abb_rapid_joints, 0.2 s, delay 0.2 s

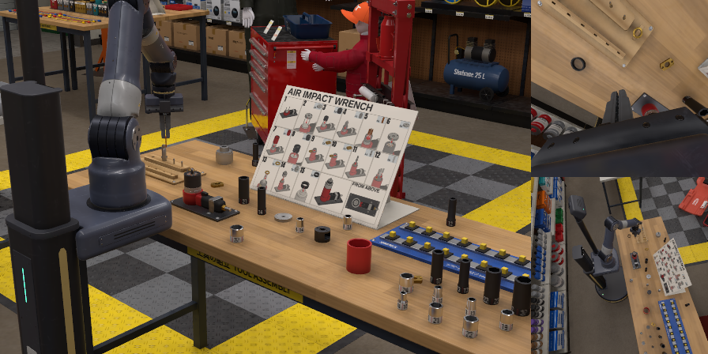R joints -33 30 95 0 55 -20, 408 226 171, 0 0 -100, 79 -61 -1, 2. Torso joints 575. Base. Camera -1069 -1582 833, 69 65 -33, 69 -73 0
MoveAbsJ [-32.7,29.7,95.0,0.4,55.2,-19.9], vmax, fine, tool0;
g_MoveTo 2.2;
Set_torso [574.7];
Set_base [0.0,0.0,0.0];

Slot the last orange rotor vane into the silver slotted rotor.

MoveAbsJ [-21.0,21.2,106.7,0.1,52.3,-14.4], vmax, fine, tool0;
g_MoveTo 0.3;
